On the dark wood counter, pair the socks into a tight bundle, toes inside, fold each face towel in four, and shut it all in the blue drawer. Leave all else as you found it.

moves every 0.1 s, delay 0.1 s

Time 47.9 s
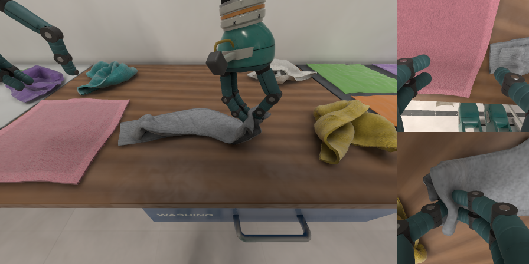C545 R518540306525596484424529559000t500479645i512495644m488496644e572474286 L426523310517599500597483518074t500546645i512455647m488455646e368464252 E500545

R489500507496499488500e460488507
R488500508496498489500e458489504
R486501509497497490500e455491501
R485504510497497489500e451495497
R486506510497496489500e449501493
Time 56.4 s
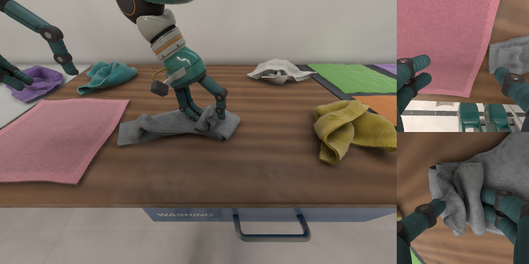C545 R508550316550586486427550546037t500471645i512524645m488527646e539475287 L432526312517599500597483518074t500546645i512455647m488455646e375467254 E500545

R500500499500500503500i500511501
R500500499501500503500i500509502
R500500499501500503500
hold
Rm500500501
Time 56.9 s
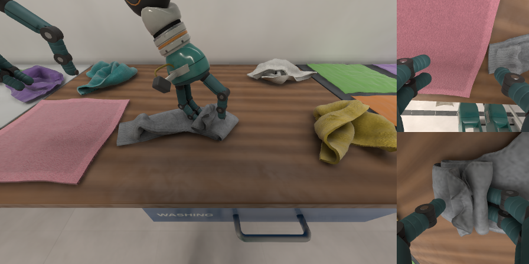C545 R508550315545588487424545546042t500471645i512531646m488530647e543473289 L432526312517599500597483518074t500546645i512455647m488455646e375467254 E500545

Ri500504501m500498500
Rm500497500
Ri500503501
R499499500500499501500i500503502
R499496500500499503500i500502502
R499492501501500504500e510489503
R500488501502500506500i500499500
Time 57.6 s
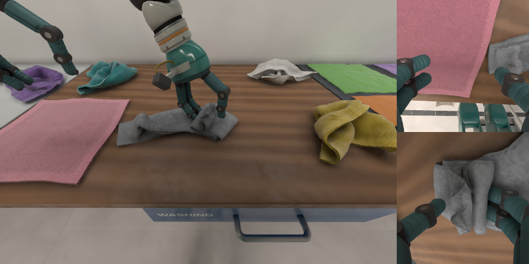C545 R508548315542590487422543546042t500471645i512532648m488528647e545472289 L432526312517599500597483518074t500546645i512455647m488455646e375467254 E500545

R500484499503499508500i500496499
R501483499503498509500
R502485499502497511500i500496499
R504486498502497512500i500498499
R507486497502496512500
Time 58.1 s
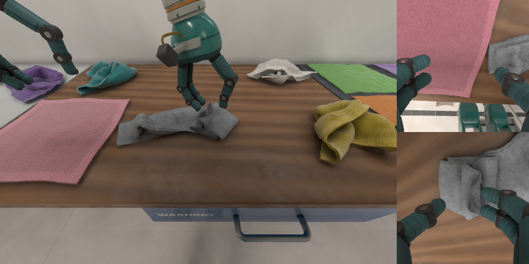C545 R508540315524597494414524544040t500471645i512528647m488528647e561464292 L432526312517599500597483518074t500546645i512455647m488455646e375467254 E500545

R508487496502496512500
R508489495502497511500
R508491495502497510500
R508493496501497508500
R507495497501498507500
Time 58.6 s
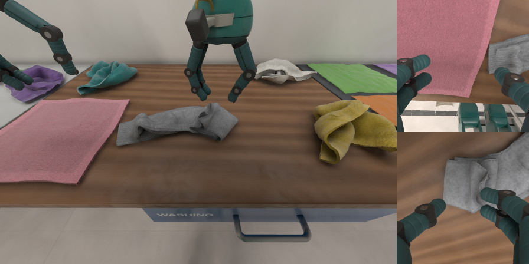C545 R512534313506600499408506539040t500471645i512528646m488528647e576461290 L432526312517599500597483518074t500546645i512455647m488455646e375467254 E500545

R505497497501499505500
R503499498500499503500
R501499499
hold
hold
hold
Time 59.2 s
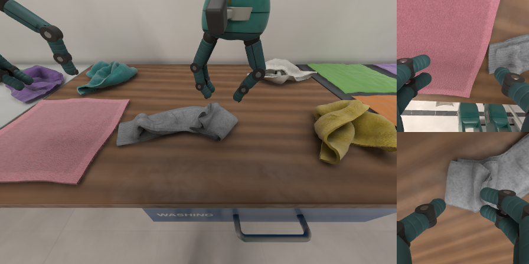C545 R514533312500600499407500537040t500471645i512528646m488528647e583461288 L432526312517599500597483518074t500546645i512455647m488455646e375467254 E500545

R505499500500499501500 L505500501500501500500t500492500i500508500m500509500
R511498501 L511500501500502501500t500488500i500512500m500512500
R519496501501498501500e518493493 L518500502500503502500t500488500m500512500
R525494500501497502500e525491490 L525501503500505502500t500489500i500512500m500511500
R532492501501496502500 L532501503501506503500t500492499i500507499m500507499
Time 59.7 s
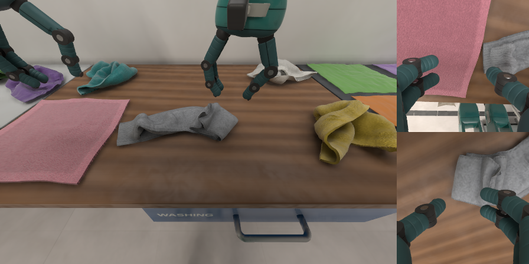C545 R521531312498600501406498534040t500471645i512528646m488528647e591459286 L440526313515599499598485513049t500533645i512467647m488467647e379469259 E500545

R536492501500496503500 L536502503501507503500t500498500i500503500m500502500
R537491502501496503500 L537501503501507503500t500493498i500506498m500506499
R537491502501496503500 L538503502501507504500t500483495i500514497m500513497
R536492501501496502500 L537504501500507504500t500496500i500503500m500503500
R535493502501496502500 L537503502500507503500t500505502i500497501m500498501
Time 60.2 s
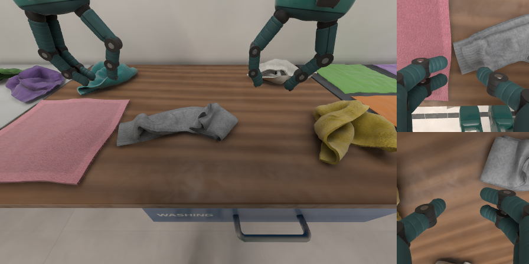C545 R534524311493600502404492527040t500471645i512528646m488528647e603454274 L453525312508600499600492499023t500519642i512479645m488478645e386470271 E500545

R535494502501496503500 L536504501501507503500t500510503
R535494502500495503500 L536504500501507503500m500496501
R534494502500495503500e521492479 L536504500501508504500
R533495502501496502500 L536504500501508504500
R533496502501496502500 L537505499502509504500
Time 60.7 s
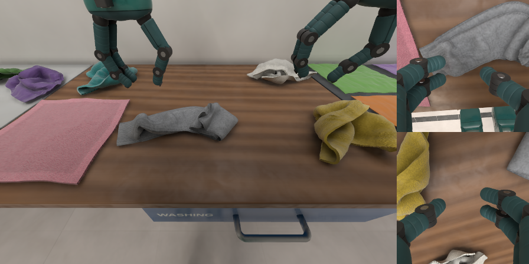C545 R558524315487599502403487519040t500471645i512528646m488528647e620454266 L477529314502600499599498486039t500529645i512472646m488472646e407474281 E500545

R533496502500495502500 L538505499502510505500
R533496503500495501500 L541506497503511507500
R533497503500495501500 L543506496503512507500
R533497503500495501500 L543506495503512507500
R533498503500496501500 L541508494503512507500
